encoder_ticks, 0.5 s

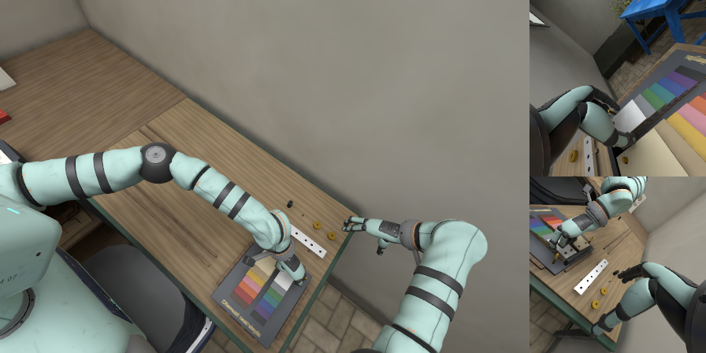R joints 75 68 -47 55 160 -120 -41, 554 -383 1025, 0 0 -100, 0 100 0, 81, tips 13 -10 103, 18 89 104, 3 90 105. L joints 103 -4 -85 60 113 -47 3, 392 -289 905, -1 -1 -100, -2 100 -1, 32, tips 12 -9 105, 13 -70 106, 5 -37 56. Torso joints 227. Base. Camera 220 -240 1599, 47 24 -85, 61 -79 11
2899,2826,1515,2676,3863,678,1583,81,13,-10,103,18,89,104,3,90,105,3214,2005,1076,2726,3332,1514,2083,32,12,-9,105,13,-70,106,5,-37,56,227,0,0,2048

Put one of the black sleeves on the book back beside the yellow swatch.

2899,2826,1515,2677,3863,678,1583,81,13,-10,103,18,89,104,3,90,105,3244,2023,1092,2749,3344,1494,2113,32,13,-8,105,13,-69,106,5,-36,62,227,0,0,2048
